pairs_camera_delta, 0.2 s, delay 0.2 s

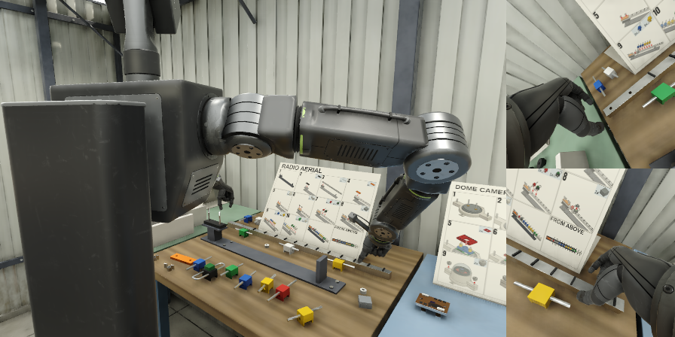R 332 264 881, -31 86 41, 65 -13 75, 25, tips 12 14 104, 13 65 106, 5 37 62, -8 34 55, -18 33 50. L -112 156 1214, 0 99 16, -67 12 -73, 24, tips 12 -14 104, 12 -64 106, 5 -37 62, -8 -34 55, -18 -32 50. Base. Camera 454, -1 -99 -17

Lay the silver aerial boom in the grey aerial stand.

R: position x=+0 y=+0 z=+0 rotation rx=+0.0 ry=+0.1 rz=+0.0 grip=+1 thumb thumb_x=+0 thumb_y=+0 thumb_z=+0 middle middle_x=+0 middle_y=+0 middle_z=+0 ring ring_x=+0 ring_y=+0 ring_z=+0 little little_x=+1 little_y=+0 little_z=-1 | L: position x=+20 y=+47 z=+22 rotation rx=+0.5 ry=-1.5 rz=-0.6 grip=-1 thumb thumb_x=+0 thumb_y=+0 thumb_z=+0 index index_x=+0 index_y=+0 index_z=+0 middle middle_x=+0 middle_y=+0 middle_z=+0 ring ring_x=+0 ring_y=+0 ring_z=+0 little little_x=+0 little_y=+0 little_z=+0 | base forward=+0 left=+0 turn_left=+0.0
